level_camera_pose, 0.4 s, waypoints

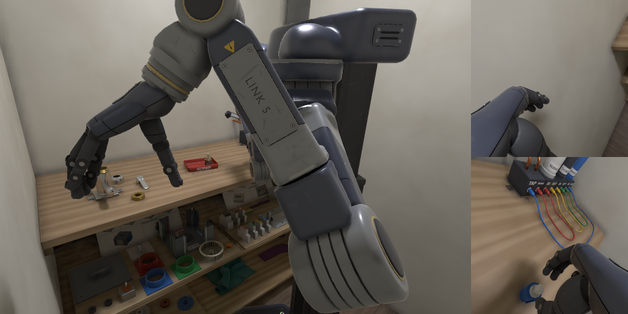R 87 384 1229, 0 100 1, 53 -1 85, 34, tips 15 22 124, 24 71 125, 6 72 125, -10 40 66, -21 39 60. L -140 154 333, 0 100 0, 99 0 12, 96, tips 15 12 123, 21 -106 124, 4 -106 125, -13 -107 122, -28 -104 102. Base. Camera 480, 0 33 94, 100 -1 0
R522596557500600501553499585034t500500500i500500500m500500500r500500500l500500500 L465538333500600500599500512096t500500500i500500500m500500500r500500500l500500500 B500500500

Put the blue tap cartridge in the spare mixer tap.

R523598557500600500574500567035
